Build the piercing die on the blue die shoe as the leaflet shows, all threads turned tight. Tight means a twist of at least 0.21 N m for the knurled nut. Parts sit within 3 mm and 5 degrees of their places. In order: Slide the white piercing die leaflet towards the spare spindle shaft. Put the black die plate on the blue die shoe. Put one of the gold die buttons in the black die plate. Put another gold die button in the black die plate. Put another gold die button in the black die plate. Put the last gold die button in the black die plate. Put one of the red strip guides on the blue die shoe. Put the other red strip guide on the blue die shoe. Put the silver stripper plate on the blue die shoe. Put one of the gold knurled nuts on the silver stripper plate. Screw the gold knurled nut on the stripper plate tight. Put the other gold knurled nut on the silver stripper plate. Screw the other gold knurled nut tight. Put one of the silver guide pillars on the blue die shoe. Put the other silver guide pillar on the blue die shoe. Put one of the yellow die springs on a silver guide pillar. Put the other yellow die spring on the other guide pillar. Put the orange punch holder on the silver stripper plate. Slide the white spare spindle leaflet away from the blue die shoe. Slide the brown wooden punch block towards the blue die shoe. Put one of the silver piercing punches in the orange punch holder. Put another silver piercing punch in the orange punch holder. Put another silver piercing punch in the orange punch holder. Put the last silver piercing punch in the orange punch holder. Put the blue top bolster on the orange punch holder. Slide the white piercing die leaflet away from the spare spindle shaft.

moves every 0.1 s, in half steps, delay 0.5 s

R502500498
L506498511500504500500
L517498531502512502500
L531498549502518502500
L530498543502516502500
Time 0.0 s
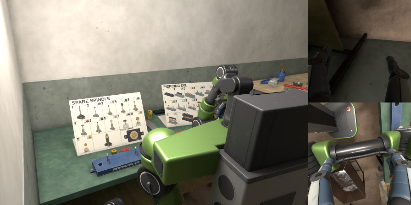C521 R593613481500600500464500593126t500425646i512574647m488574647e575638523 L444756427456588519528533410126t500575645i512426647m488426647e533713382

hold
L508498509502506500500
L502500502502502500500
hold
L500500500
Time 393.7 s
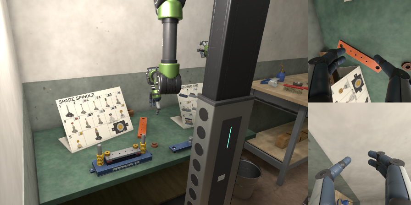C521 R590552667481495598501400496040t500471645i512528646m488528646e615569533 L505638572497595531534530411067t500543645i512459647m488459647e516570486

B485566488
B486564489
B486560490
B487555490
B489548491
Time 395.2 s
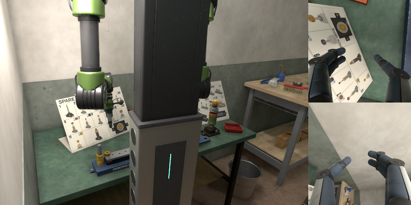C521 R538552610492495600500400495040t500471645i512528646m488528646e549569475 L444638525501595532525530408067t500543645i512459647m488459647e446570439

hold
hold
hold
hold
hold
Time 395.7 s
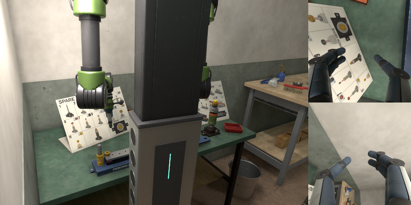C521 R539553611492496600501400496040t500471645i512528646m488528646e549569475 L444638525500595531525530408067t500543645i512459647m488459647e446570438

R502506498e500506500 L500506498e500506500
R500520498e500522500 L500520498e500522500
R500538498e500538500 L500540498e500538500
R500554498e502548498 L500556498e500550500
R500564498e501552496 L500564500e500554502
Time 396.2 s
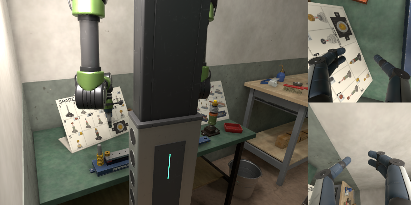C521 R538552611492496600501400496040t500471645i512528646m488528646e549569474 L444638525500595531525530408067t500543645i512459647m488459647e446570438

R502562498e501554496 L500562500e500554500
R502558498e500554498 L502556500e500554500
R502552498e500554500 L502552498e500554500
R500546498e500554502 L502546498e500554498
R500534498e499550506 L500534498e500548498
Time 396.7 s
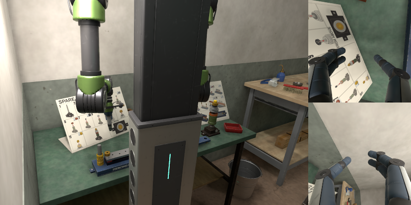C521 R538558611492496600501400496040t500471645i512528646m488528646e549574474 L444644525500595531525530408067t500543645i512459647m488459647e446575438

hold
hold
hold
hold
L514502516499488496500
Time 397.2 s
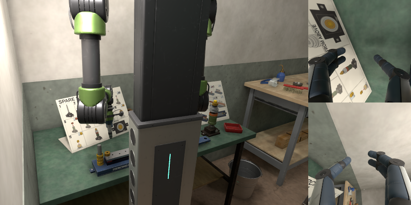C521 R538570611492496600501400496040t500471645i512528646m488528646e549585474 L444656525500595531525530408067t500543645i512459647m488459647e446586438

L530504535496474493500
L554504562493458487500
L576504580488446484500
L593502591486440481500
L603500593484436481500
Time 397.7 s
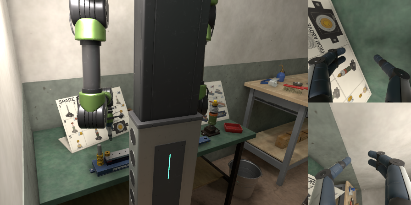C521 R538572611492495600501400496040t500471645i512528646m488528646e549589474 L444658525500595531525530408067t500543645i512459647m488459647e446590438

L605494592484434483500
L603490593483434485500
L596486594483432487500
L586484596483432489500
L574480597484432491500
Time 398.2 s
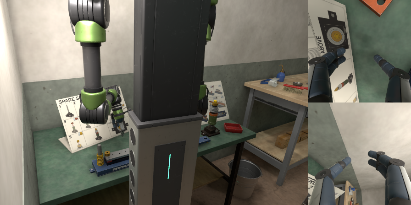C521 R538572611492496600501400496040t500471645i512528646m488528646e549589474 L457659539500597525556521420067t500543645i512459647m488459647e444592451

L564480599482432492500
L556488599484430491500
L547500596484434493500
L532522573491450496500
L516538546495468497500
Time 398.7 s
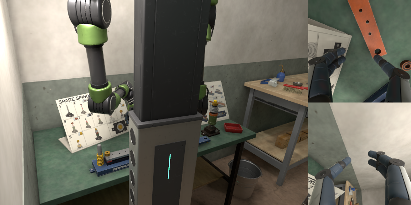C521 R538573611492496600501400496040t500471645i512528646m488528646e549589474 L477657558498599512588507454067t500543645i512459647m488459647e447591473

L506536517
hold
hold
L498500498
hold
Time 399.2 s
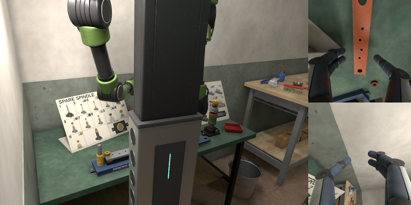C521 R538573611492496600501400496040t500471645i512528646m488528646e549589474 L488658577500600500600500496067t500543645i512459647m488459647e452584494

R500498498
hold
L500502498
L500520498
L500538498
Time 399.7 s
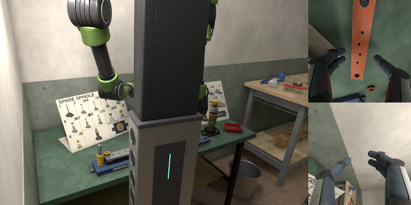C521 R538572611492496600501400496040t500471645i512528646m488528646e549589474 L488661578500600500600500500067t500543645i512459647m488459647e453583497

L500552498
L500554498
L500546498
L499534496
L500520498
hold
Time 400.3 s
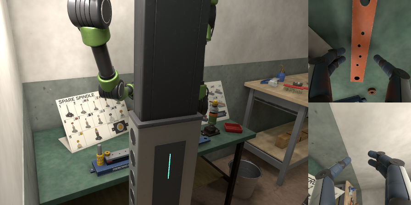C521 R538572611492496600501400496040t500471645i512528646m488528646e549589474 L488665578500600500600500500067t500543645i512459647m488459647e453583498

hold
L499500496
hold
Lt500495500i500505500m500505500
hold
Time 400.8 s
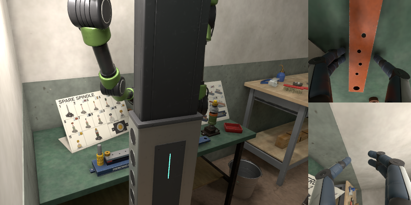C521 R538572611492496600501400496040t500471645i512528646m488528646e549589474 L488673579500600500600500500067t500543645i512459647m488458647e454580502

Lt500495500m500505500
Lt500495500i500505500m500505500
Lt500495500i500505500m500505500
Lt500495500i500505500m500505500
Lt500495500i500505500m500505500
Lt500498500i500505500m500505500
